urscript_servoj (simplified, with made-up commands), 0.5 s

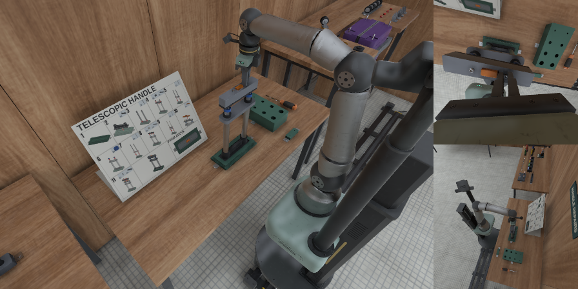R joints 11 3 7 90 0 87 -20, 460 -32 1066, 0 0 -100, 28 -96 0, 8. Torso joints 344. Base. Camera -45 653 1633, 46 -49 -74, -72 -69 0
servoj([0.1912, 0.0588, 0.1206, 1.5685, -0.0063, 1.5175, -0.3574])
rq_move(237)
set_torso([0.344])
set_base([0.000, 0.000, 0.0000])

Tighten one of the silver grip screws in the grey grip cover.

servoj([0.1542, 0.0578, 0.0803, 1.5696, -0.0025, 1.5159, 0.6881])
rq_move(255)
set_base([0.000, 0.000, -0.0002])
